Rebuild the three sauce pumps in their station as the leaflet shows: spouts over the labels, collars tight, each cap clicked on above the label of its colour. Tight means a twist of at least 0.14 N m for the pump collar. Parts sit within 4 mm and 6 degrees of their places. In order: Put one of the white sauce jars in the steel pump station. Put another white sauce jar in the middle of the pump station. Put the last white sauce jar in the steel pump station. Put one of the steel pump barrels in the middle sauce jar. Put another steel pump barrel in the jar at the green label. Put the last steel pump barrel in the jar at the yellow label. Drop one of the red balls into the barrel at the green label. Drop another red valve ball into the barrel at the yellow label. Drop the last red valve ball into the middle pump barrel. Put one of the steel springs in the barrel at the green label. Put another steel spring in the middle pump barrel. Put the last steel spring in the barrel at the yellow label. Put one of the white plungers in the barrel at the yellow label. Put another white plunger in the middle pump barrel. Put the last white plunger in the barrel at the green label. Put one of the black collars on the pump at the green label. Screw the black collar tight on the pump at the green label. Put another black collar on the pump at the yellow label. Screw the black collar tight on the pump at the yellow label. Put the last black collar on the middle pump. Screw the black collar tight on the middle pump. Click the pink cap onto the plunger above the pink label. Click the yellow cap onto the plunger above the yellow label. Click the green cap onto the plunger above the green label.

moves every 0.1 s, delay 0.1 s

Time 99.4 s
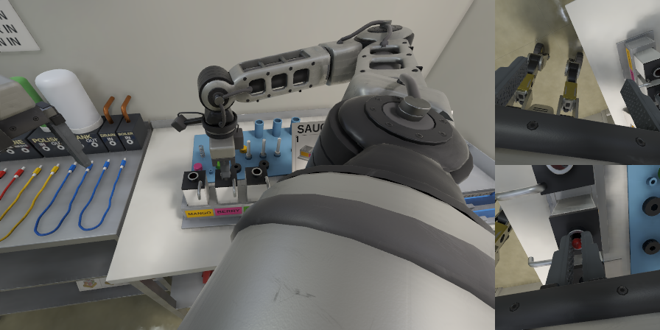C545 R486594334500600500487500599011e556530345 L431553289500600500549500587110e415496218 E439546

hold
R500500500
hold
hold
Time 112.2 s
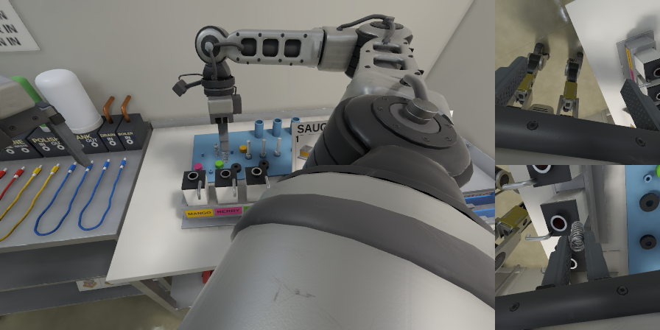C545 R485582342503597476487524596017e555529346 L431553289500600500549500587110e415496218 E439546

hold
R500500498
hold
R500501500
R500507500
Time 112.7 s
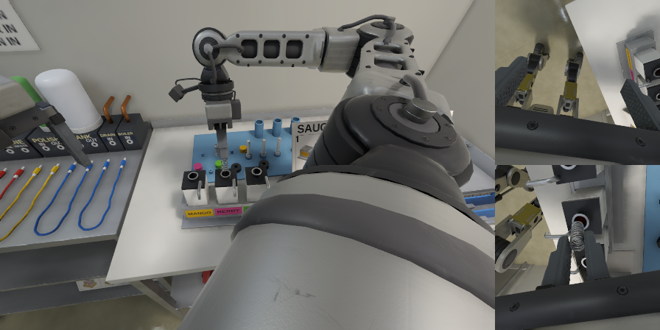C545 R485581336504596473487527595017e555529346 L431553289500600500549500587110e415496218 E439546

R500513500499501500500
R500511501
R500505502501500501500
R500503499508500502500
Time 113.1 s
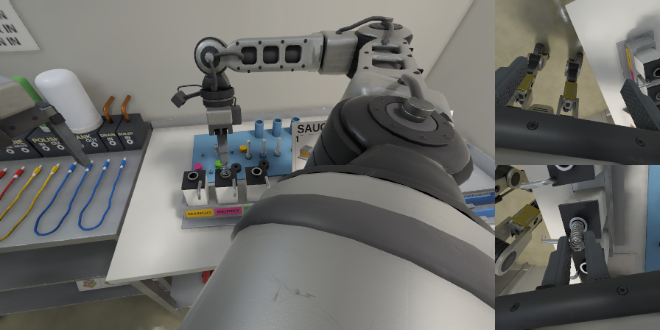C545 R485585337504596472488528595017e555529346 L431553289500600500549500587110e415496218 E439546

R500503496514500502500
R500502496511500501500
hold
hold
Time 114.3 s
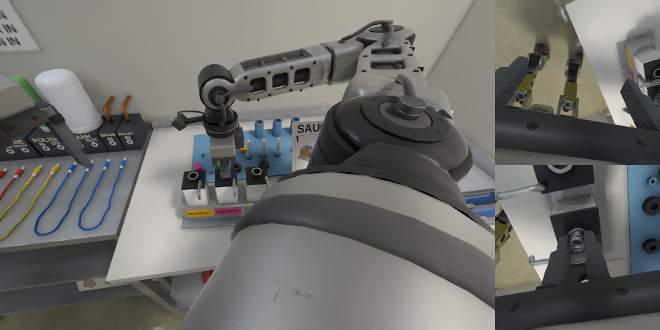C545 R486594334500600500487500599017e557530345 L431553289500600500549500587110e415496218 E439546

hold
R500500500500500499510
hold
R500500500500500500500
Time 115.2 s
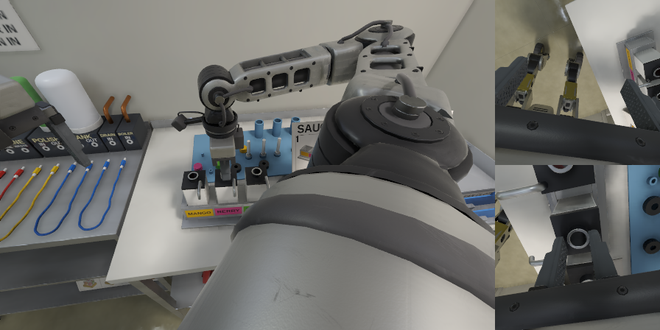C545 R486594334500600500487500599027e557530345 L431553289500600500549500587110e415496218 E439546

R495489518
R491497536
R488508545
R487517547
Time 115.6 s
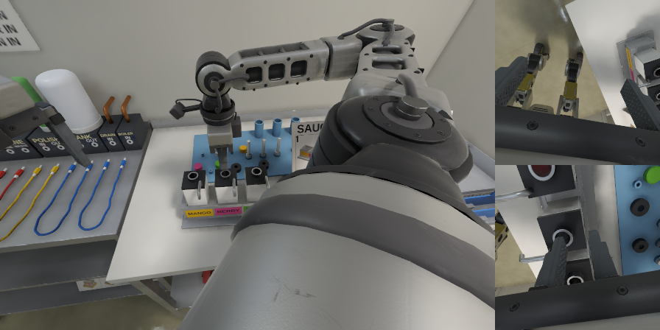C545 R484590341500600500487500599027e556530346 L431553289500600500549500587110e415496218 E439546

R488522548
R488523548
R488523548
R487523548
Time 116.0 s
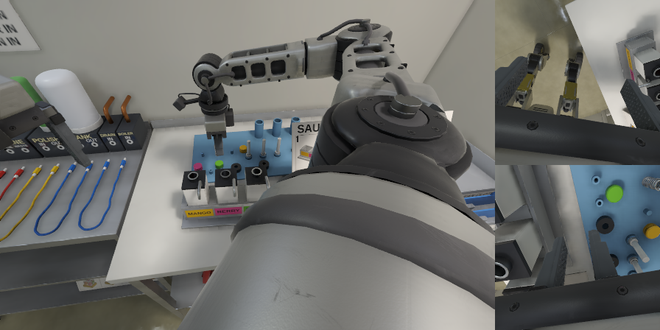C545 R478599362500600499487501599027e548530349 L431553289500600500549500587110e415496218 E439546

R488524548
R488524547
R489525542e464507505
R491524535
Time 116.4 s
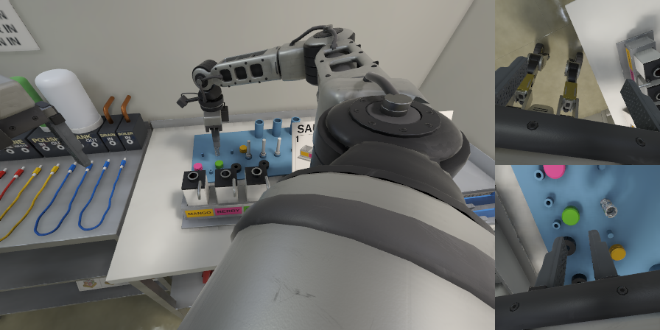C545 R473609382500600499487501599027e535533351 L431553289500600500549500587110e415496218 E439546

R494516521
R498507507
hold
hold
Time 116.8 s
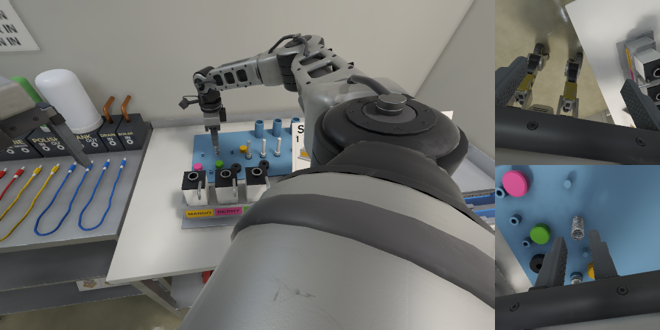C546 R471616391500600499487501599027e526536352 L431553289500600500549500587110e415496218 E439546

R500509500
R500517500
R500518500500499500500
R500513500
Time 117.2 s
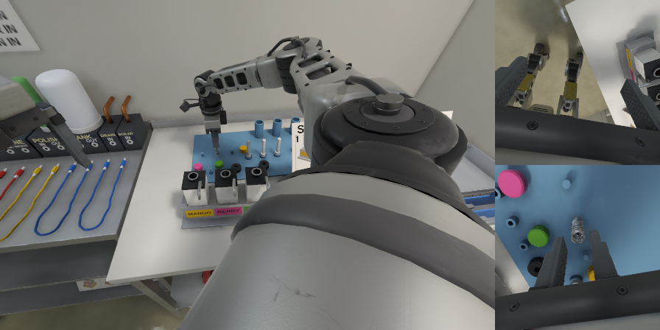C545 R471619391500600500487500599027e525537352 L431553289500600500549500587110e415496218 E439546

hold
R500502499
hold
hold
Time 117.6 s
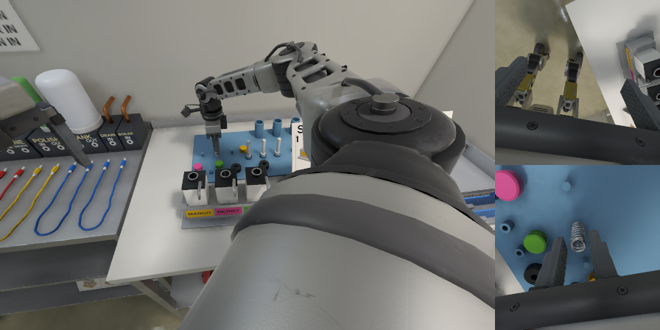C545 R471622391500600500486500599027e524539352 L431553289500600500549500587110e415496218 E439546

R500500500500500500483
hold
hold
hold
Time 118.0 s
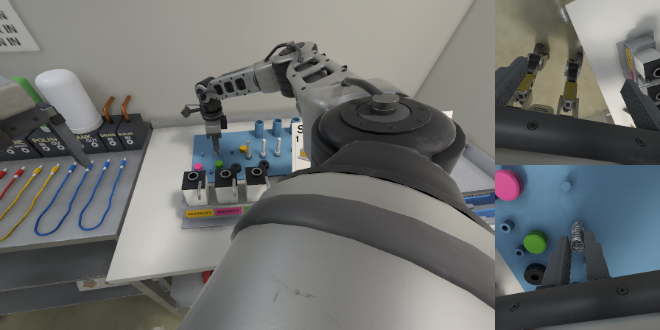C545 R471622391500600500486500599017e524539352 L431553289500600500549500587110e415496218 E439546

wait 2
R500487500
R500473499
R500459494497500499500
R499453486494500499500
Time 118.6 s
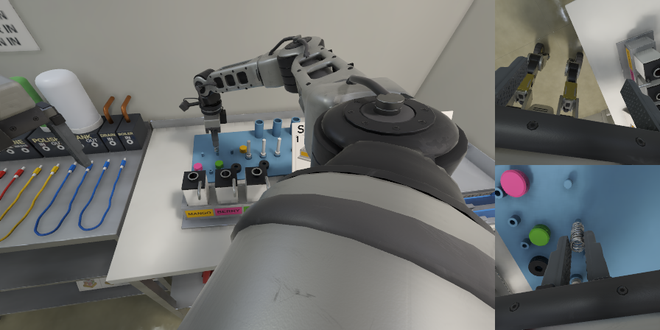C545 R471615391500600500486500599017e526536352 L431553289500600500549500587110e415496218 E439546

R497453474492500499500
R496458464492500499500
R495465456493500499500
R495471451494500499500
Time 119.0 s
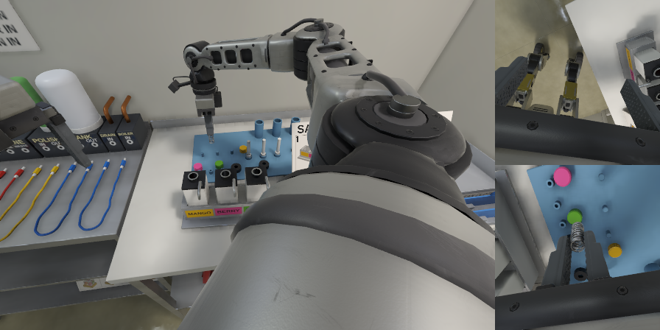C545 R469596379501599490486510599017e532531352 L431553289500600500549500587110e415496218 E439546

R495477447494500499500
R494480445494500499500
R494482445494500499500e502494500 Le500500499
R494484445494500499500e499494500
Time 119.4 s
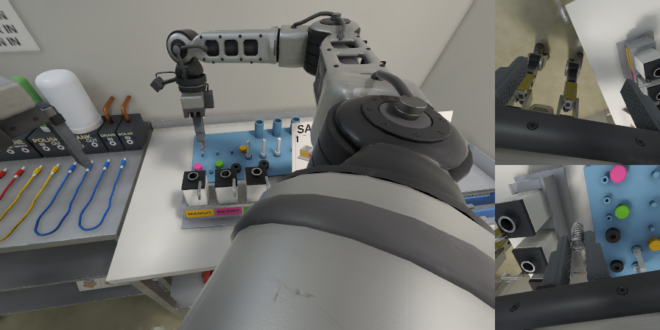C545 R467586356502598482486518597017e536529351 L431553289500600500549500587110e415496218 E439546

R494489446493500499500e497495500
R495494452493500499500e494499501
R497498471495500499500
R499500489
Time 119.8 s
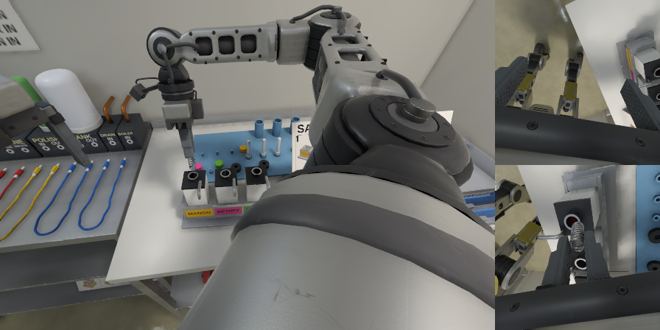C545 R465581336504597474486526596017e536526352 L431553289500600500549500587110e415496218 E439546

hold
hold
R499507500
R500513500
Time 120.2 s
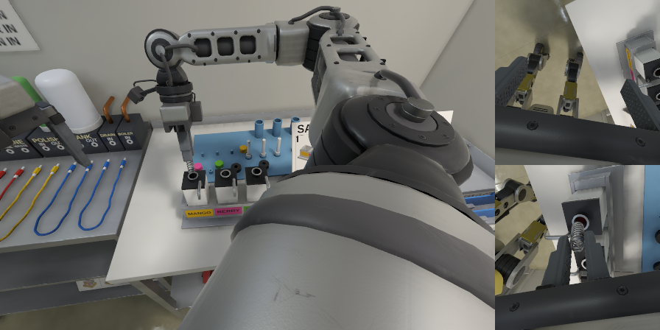C545 R465582335504596473487527595017e535527352 L431553289500600500549500587110e415496218 E439546

R500511502
R500505502501501500500
R500503499507501501500
R500504496513500502500
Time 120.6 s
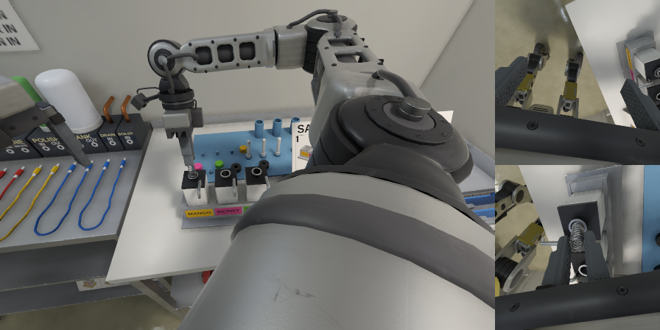C545 R465586335504597474488526596017e535528352 L431553289500600500549500587110e415496218 E439546

R500502496511499502500
hold
hold
hold
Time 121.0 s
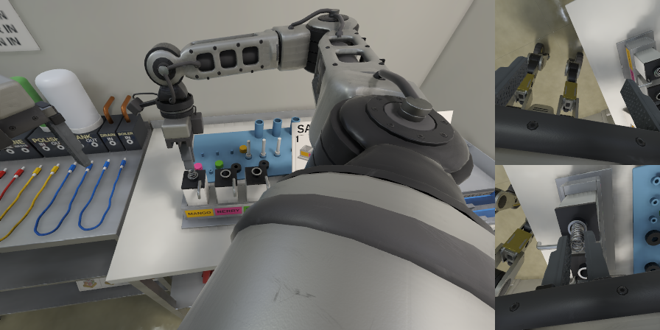C545 R465587334502599486486514598017e535527352 L431553289500600500549500587110e415496218 E439546

R501506497507501501500
R501512494514501502500
R501517494511500501500
R500518498
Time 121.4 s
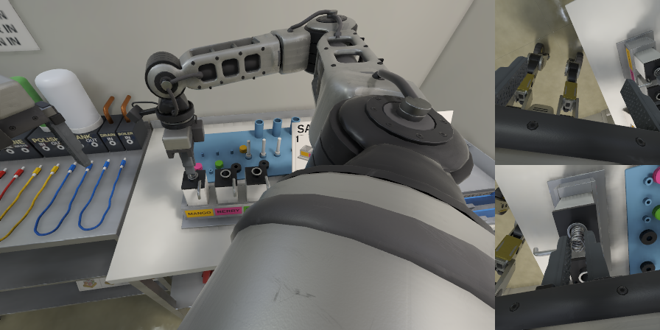C545 R465590332500600499487501599017e535528352 L431553289500600500549500587110e415496218 E439546

R500513500
hold
hold
hold
R500500500500500500510
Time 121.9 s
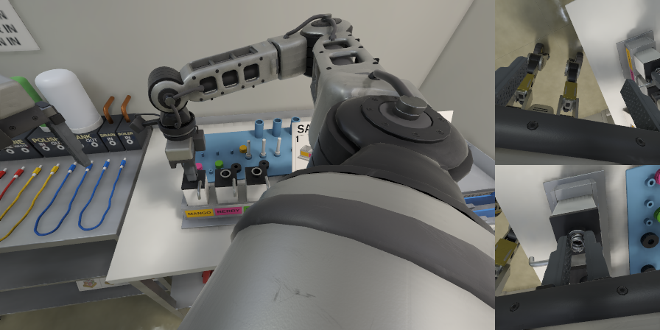C545 R465594332500600500487500599017e534529352 L431553289500600500549500587110e415496218 E439546

hold
hold
hold
hold
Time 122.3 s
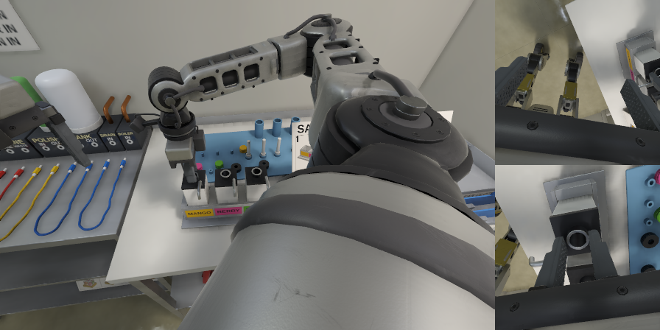C545 R465594332500600500487500599027e534529352 L431553289500600500549500587110e415496218 E439546

hold
R500493500
R502486503
R511486517
R520492533
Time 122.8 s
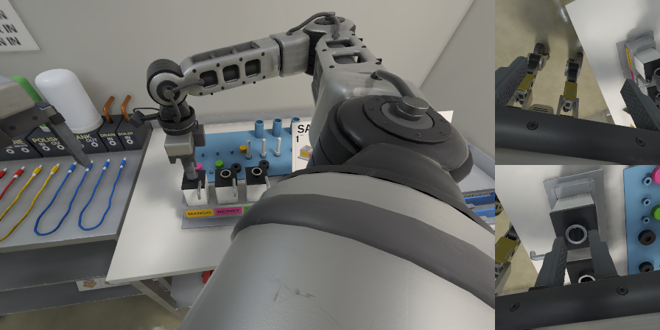C545 R466590333500600500487500599027e535528352 L431553289500600500549500587110e415496218 E439546

R527503542
R529511545
R529516546
R529517547
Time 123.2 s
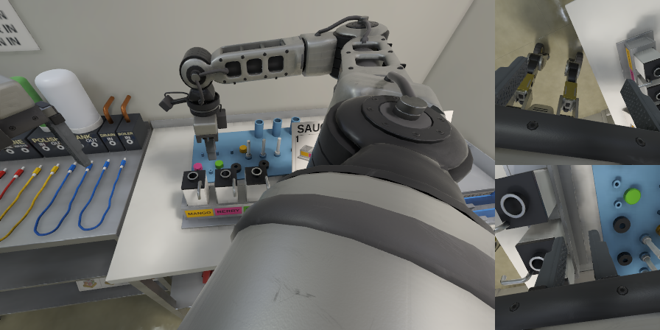C545 R477592351500600499487501599027e547529349 L431553289500600500549500587110e415496218 E439546

R529517547
R529517546
R529517546
R528518545
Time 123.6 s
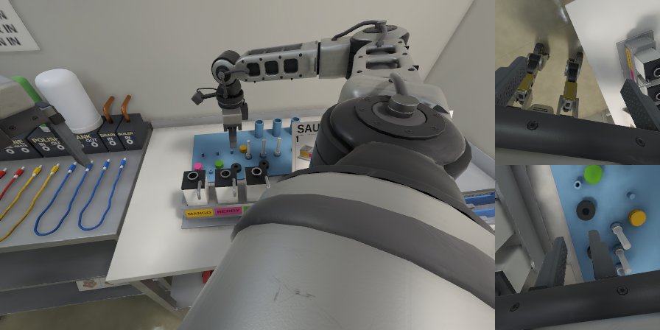C545 R490600371500600499487501599027e555530346 L431553289500600500549500587110e415496218 E439546

R526520541
R522520534
R512513520
R504504507
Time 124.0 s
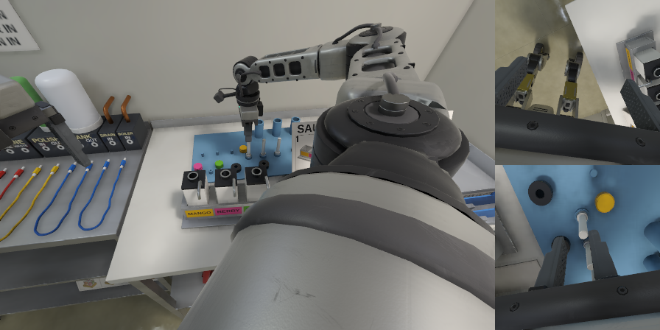C545 R500608387500600499487501599027e555531346 L431553289500600500549500587110e415496218 E439546

hold
hold
R499500500
hold
R499506500
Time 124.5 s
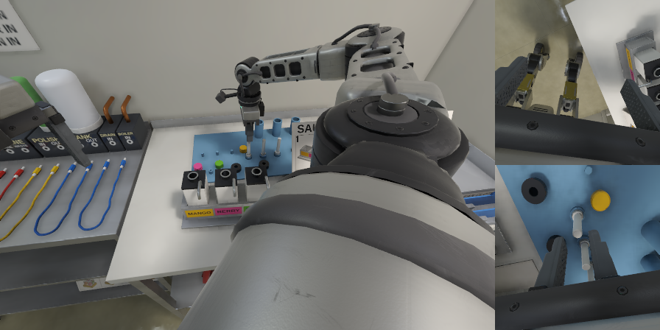C545 R500608388500600500487500599027e554531346 L431553289500600500549500587110e415496218 E439546

R499516500
R500521500
R500519500
R500512500
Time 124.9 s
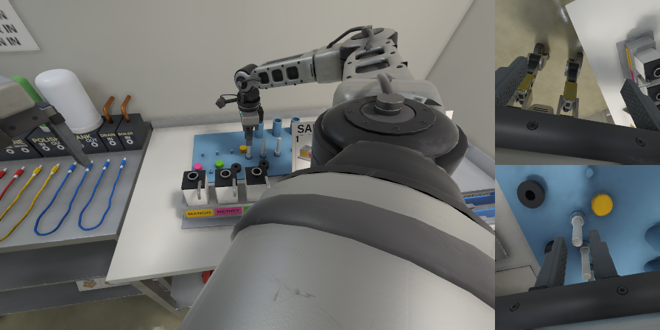C545 R500614388500600500487501599027e553532347 L431553289500600500549500587110e415496218 E439546

hold
hold
hold
R500500500500500500473
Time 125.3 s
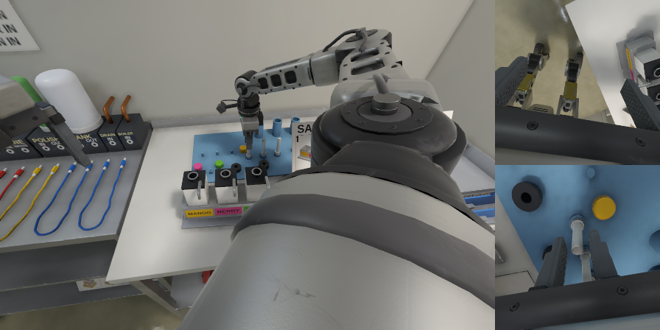C545 R500617388500600500487500599027e552532347 L431553289500600500549500587110e415496218 E439546

hold
hold
hold
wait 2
R500490500
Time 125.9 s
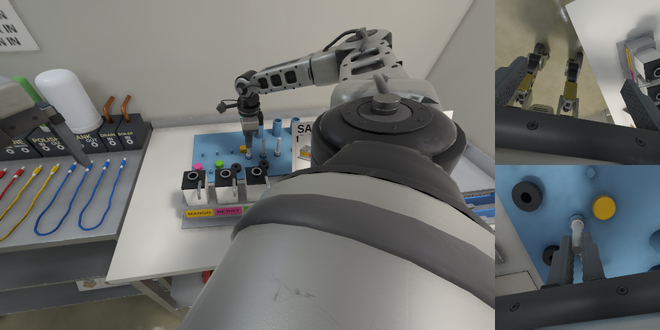C545 R500617388500600500487500599011e552532347 L431553289500600500549500587110e415496218 E439546

R499480498
R493469489499500500500
R485464477498500500500
R479464469497500500500
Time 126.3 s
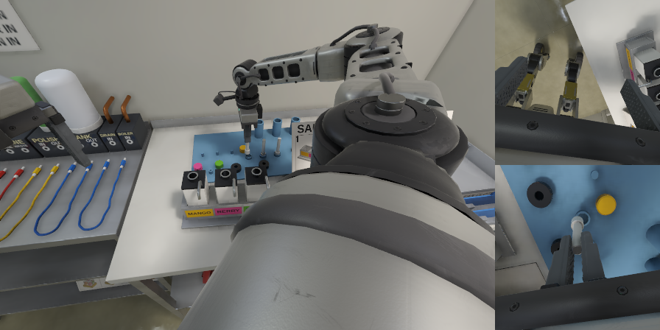C545 R498607385500600499487501599011e554531346 L431553289500600500549500587110e415496218 E439546

R477467464
R475470462497500499500
R474471462497500500500
R474472461497500500500
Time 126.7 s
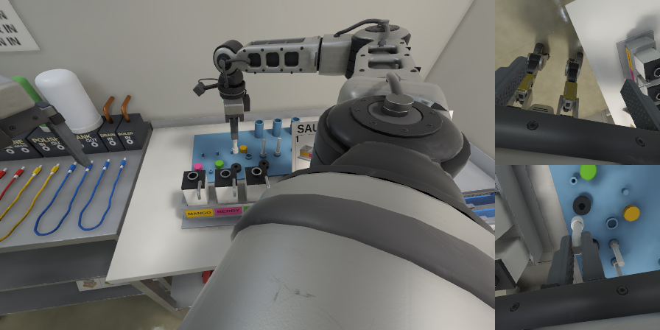C545 R488593369501600496487504599011e555530346 L431553289500600500549500587110e415496218 E439546

R474472461497500500500
R474472461497500499500
R474472461497500499500
R474474460497500500500e476493507 Le500500500
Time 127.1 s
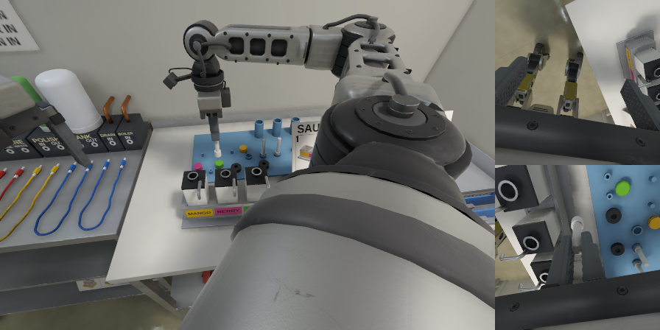C545 R478582355501600493487508599011e549529348 L431553289500600500549500587110e415496218 E439546

R474479460497500500500
R477492464497500500500
R481505471496500500500
R489508483
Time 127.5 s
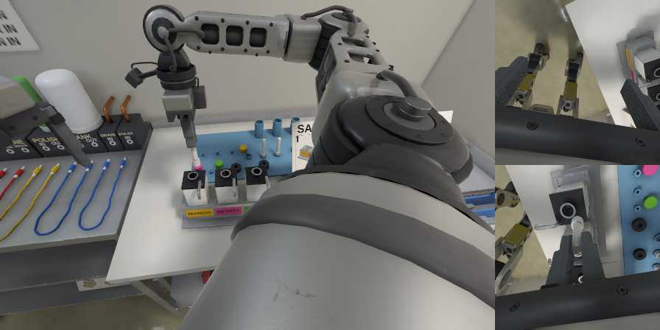C545 R467575337501599488487512598011e539527351 L431553289500600500549500587110e415496218 E439546

hold
hold
hold
hold
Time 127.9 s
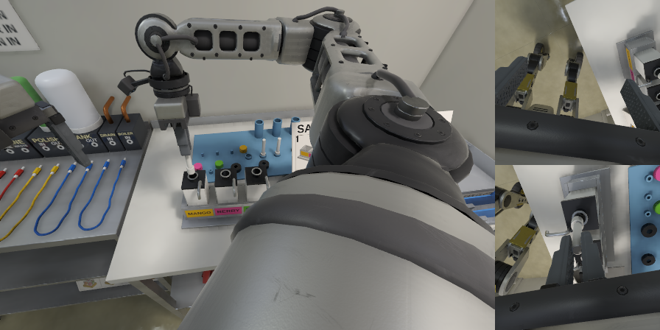C545 R465576334501599486487514598011e535527352 L431553289500600500549500587110e415496218 E439546

R500506501500499499500
R500512501
R500511501
R500507501502500500500
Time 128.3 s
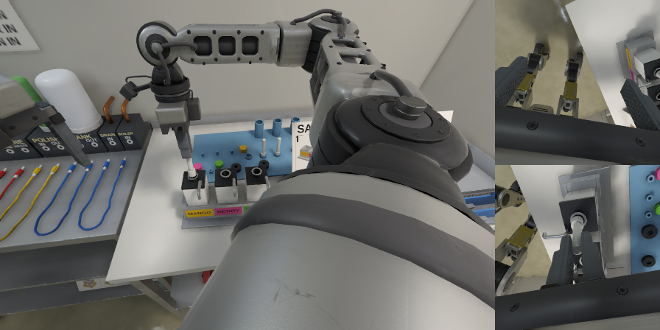C545 R465579334502599486486514598011e535528352 L431553289500600500549500587110e415496218 E439546

R500508497508500501500
R501512493513500502500
R501516494510500502500
R500518497
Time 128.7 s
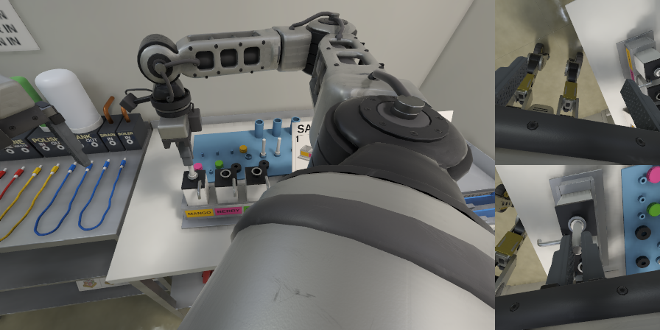C545 R465584333501600499486501599011e535529352 L431553289500600500549500587110e415496218 E439546

R500513499
hold
R500500500
hold
R500500500500500500513
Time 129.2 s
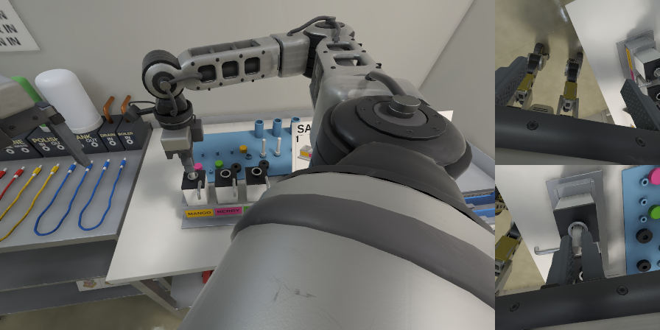C545 R465588332500600500486500599011e535530352 L431553289500600500549500587110e415496218 E439546

hold
hold
hold
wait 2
R500492500
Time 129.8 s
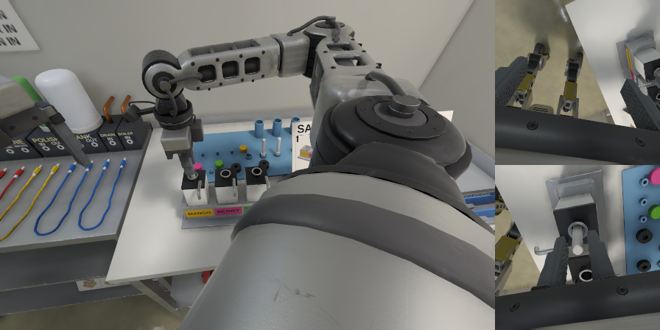C545 R465588332500600500486500599024e535530352 L431553289500600500549500587110e415496218 E439546

R501484502
R508477511
R517476521
R526488530
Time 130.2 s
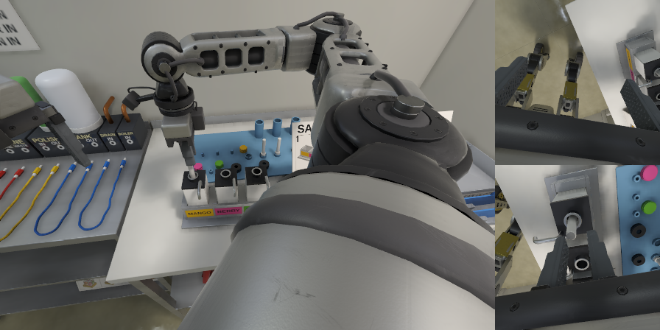C545 R468580335500600500486500599024e537529351 L431553289500600500549500587110e415496218 E439546

R530505535
R532516537
R531519536
R531520536
